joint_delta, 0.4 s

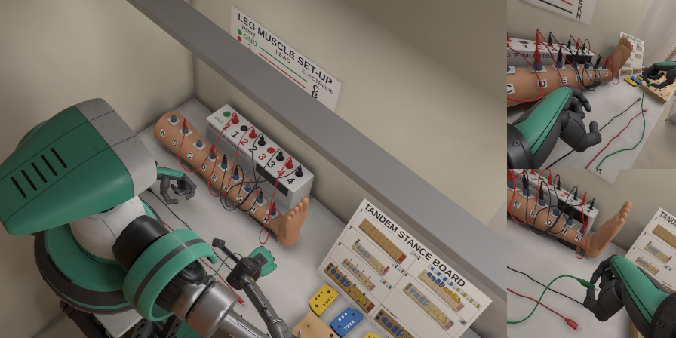R joints 49 78 -99 137 3 -50 97, 298 -177 939, 0 20 -98, 100 1 0, 1, tips 18 34 106, 19 57 108, 7 44 67, -10 41 60, -21 41 54. L joints -21 14 8 105 79 -70 -19, 303 129 916, -26 -77 -58, -94 34 -2, 11, tips 18 -28 107, 18 -66 108, 6 -43 74, -10 -40 66, -22 -39 60. Torso joints 417. Base. Camera -264 -632 2420, 44 38 -81, 71 -70 6

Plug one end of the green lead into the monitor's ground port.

R542405525455548582602499t500503499i501496498m500500500r499501499l501500500 L573497455525476557508500t500501500i500499500m500500500r500500500l500500500
